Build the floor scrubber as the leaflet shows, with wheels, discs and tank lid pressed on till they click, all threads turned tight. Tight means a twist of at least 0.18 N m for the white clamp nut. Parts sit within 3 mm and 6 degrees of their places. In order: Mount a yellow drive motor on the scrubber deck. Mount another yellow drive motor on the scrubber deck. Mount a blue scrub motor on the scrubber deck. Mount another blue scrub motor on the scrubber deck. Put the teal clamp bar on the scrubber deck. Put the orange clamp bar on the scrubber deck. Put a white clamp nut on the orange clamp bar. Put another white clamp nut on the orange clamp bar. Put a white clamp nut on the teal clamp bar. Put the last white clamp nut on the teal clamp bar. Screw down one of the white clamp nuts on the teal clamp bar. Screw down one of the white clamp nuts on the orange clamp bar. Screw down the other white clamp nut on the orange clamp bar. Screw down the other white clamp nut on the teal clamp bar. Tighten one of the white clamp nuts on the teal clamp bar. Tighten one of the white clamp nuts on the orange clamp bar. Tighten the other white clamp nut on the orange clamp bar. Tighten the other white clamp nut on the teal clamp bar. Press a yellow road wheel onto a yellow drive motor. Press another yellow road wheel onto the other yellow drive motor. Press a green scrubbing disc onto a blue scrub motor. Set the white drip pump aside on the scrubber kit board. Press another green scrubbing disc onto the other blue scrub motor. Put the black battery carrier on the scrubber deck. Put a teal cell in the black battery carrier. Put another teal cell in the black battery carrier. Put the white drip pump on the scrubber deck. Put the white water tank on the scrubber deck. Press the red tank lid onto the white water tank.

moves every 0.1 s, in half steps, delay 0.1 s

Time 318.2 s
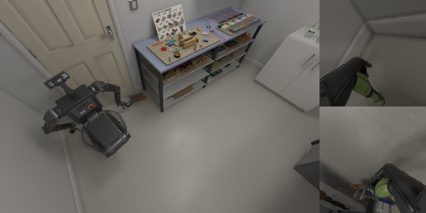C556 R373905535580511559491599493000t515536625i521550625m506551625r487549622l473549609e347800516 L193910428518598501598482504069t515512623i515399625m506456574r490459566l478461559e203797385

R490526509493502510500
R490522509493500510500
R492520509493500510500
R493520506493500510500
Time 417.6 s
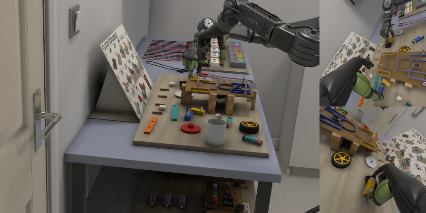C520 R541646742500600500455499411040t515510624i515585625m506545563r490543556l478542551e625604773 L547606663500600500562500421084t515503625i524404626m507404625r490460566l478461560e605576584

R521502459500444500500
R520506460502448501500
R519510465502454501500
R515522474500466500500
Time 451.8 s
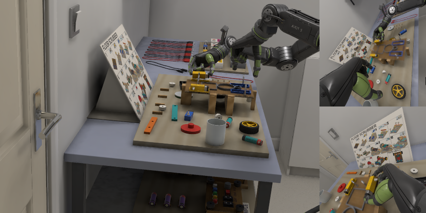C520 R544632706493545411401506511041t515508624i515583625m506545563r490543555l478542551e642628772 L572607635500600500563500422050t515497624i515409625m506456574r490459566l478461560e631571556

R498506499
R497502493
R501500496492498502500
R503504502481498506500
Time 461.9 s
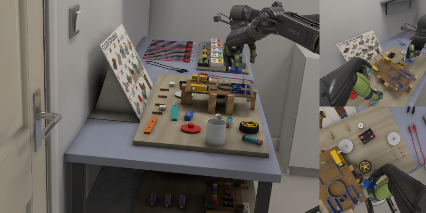C520 R577628718517563425470576557017t515529624i525560626m506561625r490543556l478542551e634594788 L568598651512587548589511457054t515500624i515406625m506456574r490459566l478461560e629574557

R482456449439510482500 L495482535533472484500
R483458447439510482500 L495482535533472484500
R485458448440512481500 L495482535533472484500
R484458445439512482500 L496486538532474485500
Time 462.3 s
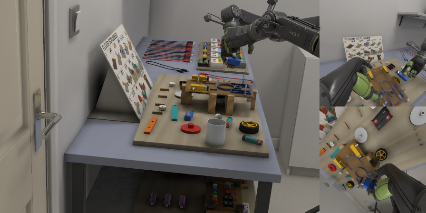C520 R573617705516521404486597519017t515529624i525560626m506561625r490543556l478542551e634601785 L567594659509570570598508479054t515500624i515406625m506456574r490459566l478461560e629575557

R484458445439510482500 L496488541531476487500
R484460445442510482500 L497494544528478488500
R486462449446510483500 L497500547522480489500e469514524
R490472462459508486500 L498506545515486493500
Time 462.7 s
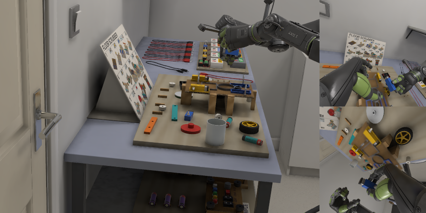C520 R568606693508475403500597475017t515529624i525560626m506561625r490543556l478542551e633612778 L565591668502552585600500498054t515500624i515406625m506456574r490459566l478461560e625578560

R495480475471506492500 L500510539
R499486487485502497500 L501506523
hold
R503498499500500500500 L503498499
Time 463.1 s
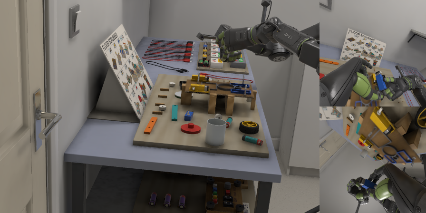C520 R566601688502453411505588454017t515529624i525560626m506561625r490543556l478542551e633619773 L564593676498547588600497504054t515500624i515406625m506456574r490459566l478461560e619580565

hold
L503498502
L502502511
L501506523
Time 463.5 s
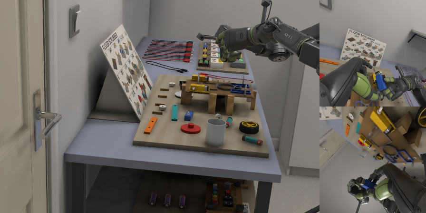C520 R566601688502453412505588454017t515529624i525560626m506561625r490543556l478542551e633619773 L564593676498547588600497504054t515500624i515406625m506456574r490459566l478461560e619580565

L502508526501502503500
L501508523
L502508521
L502508518
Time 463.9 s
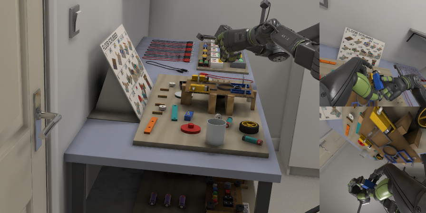C520 R566601688502453412505588454017t515529624i525560626m506561625r490543556l478542551e633619773 L564595681499547589600498503054t515500624i515406625m506456574r490459566l478461560e616583568

Rt504523493 L502504511
hold
hold
Lt500494500i500506500
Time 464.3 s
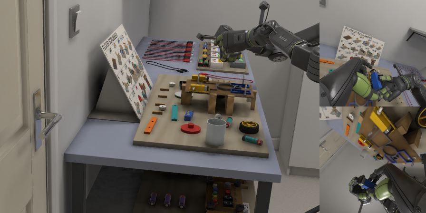C520 R566601688502453411505588454017t515528625i525560626m506561625r490543556l478542551e633619773 L564596684498547589600498503054t515500624i515406625m506456574r490459566l478461560e615584570

Lt500488500i500512500
Lt500488500i500512500
Lt500499500i500502500
Lt500496500i501506500m500500499r500500499l501500498
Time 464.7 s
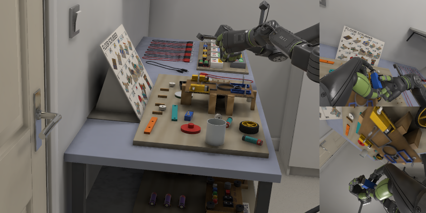C520 R566601688502454411505588454017t515528625i525559626m506561625r490543556l478542551e633619773 L564596683498547589600498503041t515491624i515414625m506456574r490459566l478461560e615584570

Lt500489500i501513500m500500497r500500497
Lt501486499i502516499l501500497
Lt501483498i501519498m500500497r500500497
Li501519498m500500497r500500497l501499497
Lm500500497
Lm500500497r500500497l500500498
Rt503518495i497489496m500493497 Lm500500497l500500498
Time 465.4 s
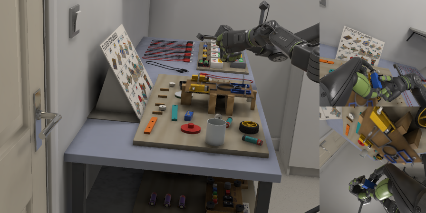C520 R566601688502454411505588454017t515528625i525559626m506561625r490543556l478542551e633619773 L564596684498546589600498503039t515490624i515415625m506456568r490460561l479460555e615584570

Rt501506499i499496499m500498499 Lm500500497r500499497l500500498
R502498501t500499500i500501500m500501500
Rt500497500i501503500m500503500 Lm500499497r500499498l500499498
R501500506t500496500i500505500m500505500
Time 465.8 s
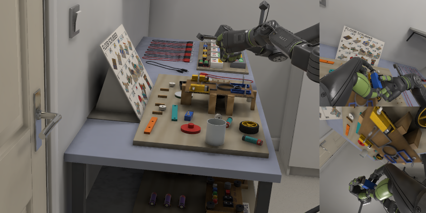C520 R566601688502453411505588454020t515526625i524561626m506562625r490543556l478542551e633619773 L564596684498546589600498503039t515490624i515415625m506456565r490459558l479460552e615584570

R502512526t501490499i500515499m500511500r500498504l500498504
R503522548501498503500t501495499i499511499m500509500r500499504l500499503 L504500501497500501500t501482499r500499499l500499499
R505520559506490519500m500505500r500498507l501498506 L511514498484502501500
R506514558515480535500t500501500r500500504l501500503 L519530494469504503500
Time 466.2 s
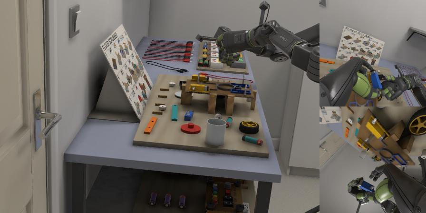C520 R566605695504454411504589454039t515519624i524573625m506573625r490542559l478540554e635620775 L565597683498548588600498503040t515491624i515415625m506455563r490458556l478459551e615584570

R506504548520472545500i500499500r500500503l500500503 L527546489455504505500e489466512
R507496536521468551500r500500502l500500502 L532558488445506506500
R510492531521468554500t500501500r500500502 L535562488441508505500
R513494531523468555500 L537566489439508504500
